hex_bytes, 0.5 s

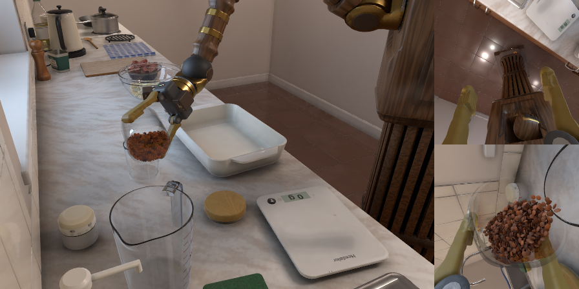R -144 323 626, -47 41 -78, 47 87 16, 89. L 464 48 510, 1 100 0, -94 1 34, 100. Camera 469, 0 48 88, 100 0 0

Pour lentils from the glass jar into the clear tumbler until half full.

8327A07A0907705970363800800800800800800000
